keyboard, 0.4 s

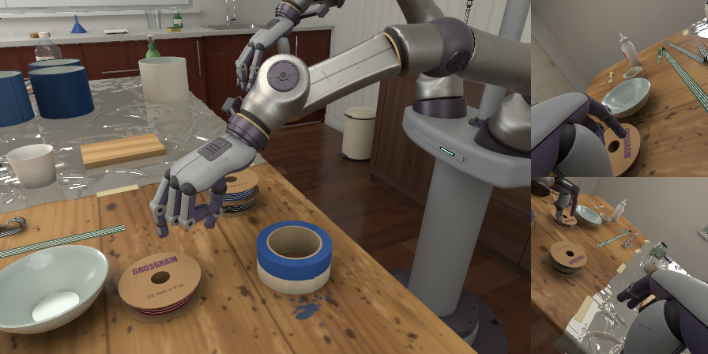R 7 193 907, 0 100 0, -84 0 -54, 106, tips 16 -12 136, 28 115 137, 5 116 138, -18 116 134. L -118 308 455, -22 98 -3, 72 18 67, 31, tips 16 -14 137, 26 -88 138, 6 -36 99, -11 -31 88. Camera 378, 0 45 89, 100 1 0

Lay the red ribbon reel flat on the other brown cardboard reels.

L> a6 f12 s24 i8 q11 j8
